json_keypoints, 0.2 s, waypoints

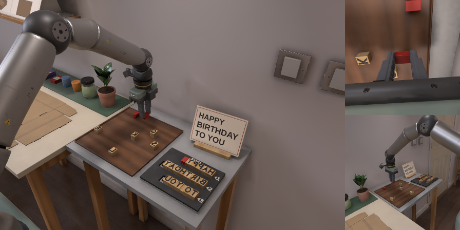R 669 105 69, 3 0 -100, 100 0 3, 25. Base. Camera 15 -483 645, 68 48 -56, 58 -81 2
{"arm": {"points": [665.5, 105.2, 189.3, 646.1, 105.1, 68.8, 691.0, 105.1, 69.9]}, "base": [0.0, 0.0, 0.000]}

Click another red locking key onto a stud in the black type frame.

{"arm": {"points": [631.5, 69.0, 190.9, 626.6, 68.9, 70.5, 646.6, 68.9, 71.4]}, "base": [0.0, -0.2, 0.000]}
